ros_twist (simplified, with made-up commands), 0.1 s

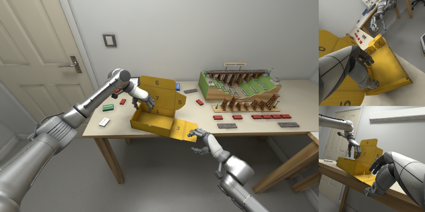R 530 -178 893, 51 61 -60, 70 11 71, 54, tips 12 8 133, 25 79 135, 6 77 135, -11 79 131. L 715 76 952, 13 -4 -99, 17 99 -2, 59, tips 12 -13 135, 25 -89 136, 7 -89 136, -11 -89 132. Base. Camera 139 -3 1480, 75 -2 -66, -2 -100 0

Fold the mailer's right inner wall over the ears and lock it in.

right_twist: {linear: {x: -0.082, y: -0.033, z: -0.057}, angular: {x: -0.29, y: -0.50, z: 0.09}}
right_gripper: {position: 0.041}
right_thumb: {thumb_x: 0.005, thumb_y: 0.034, thumb_z: 0.000}
right_index: {index_x: 0.000, index_y: 0.000, index_z: 0.000}
right_middle: {middle_x: 0.000, middle_y: -0.017, middle_z: 0.000}
right_ring: {ring_x: 0.000, ring_y: -0.024, ring_z: 0.000}
left_twist: {linear: {x: -0.015, y: -0.050, z: -0.173}, angular: {x: 0.00, y: 0.00, z: 0.00}}
left_gripper: {position: 0.060}
left_thumb: {thumb_x: 0.000, thumb_y: 0.000, thumb_z: 0.000}
left_index: {index_x: 0.000, index_y: 0.000, index_z: 0.000}
left_middle: {middle_x: 0.000, middle_y: 0.000, middle_z: 0.000}
left_ring: {ring_x: 0.000, ring_y: 0.000, ring_z: 0.000}
cmd_vel: {linear: {x: 0.000, y: 0.000}, angular: {z: 0.00}}
